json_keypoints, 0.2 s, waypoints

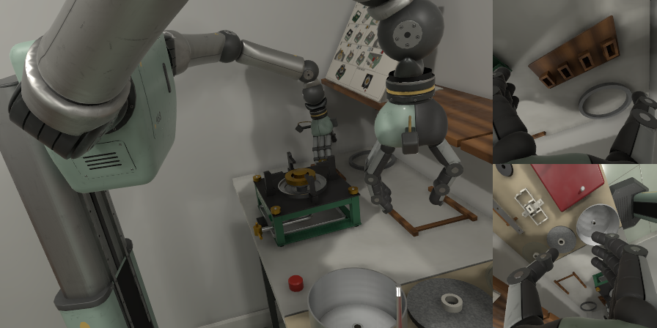R 524 -219 1144, 0 0 -100, -96 27 1, 51, tips 0 -35 145, 23 33 146, 0 34 147, -23 33 147. L 527 597 883, 16 2 -99, 37 92 8, 126, tips 0 95 132, 23 -93 134, 0 -93 134, -23 -93 134. Base. Camera 340 -740 1448, -8 92 -38, 99 2 -17
{"right": {"points": [524.2, -219.5, 1263.5, 557.9, -228.6, 1143.4, 489.4, -209.8, 1143.7], "thumb": [0.0, -34.8, 145.0], "index": [23.0, 33.1, 146.4], "middle": [0.0, 33.9, 146.6], "ring": [-23.0, 33.5, 146.8]}, "left": {"points": [507.9, 594.9, 1001.9, 553.8, 664.9, 889.1, 499.3, 529.9, 877.7], "thumb": [0.0, 94.7, 131.8], "index": [23.0, -93.4, 134.0], "middle": [0.0, -93.2, 133.9], "ring": [-23.0, -93.4, 133.9]}, "base": [0.0, 0.0, 0.000]}

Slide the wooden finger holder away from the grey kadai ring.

{"right": {"points": [524.2, -219.8, 1263.9, 558.0, -228.8, 1143.6, 489.0, -209.8, 1144.1], "thumb": [0.0, -35.1, 145.1], "index": [23.0, 33.0, 147.1], "middle": [0.0, 33.6, 146.5], "ring": [-23.0, 33.6, 146.1]}, "left": {"points": [509.3, 601.7, 988.3, 533.9, 677.8, 872.8, 529.6, 531.8, 868.2], "thumb": [0.0, 95.0, 132.1], "index": [23.0, -93.5, 133.9], "middle": [0.0, -92.7, 134.4], "ring": [-23.0, -94.3, 134.0]}, "base": [0.0, -0.1, 0.000]}
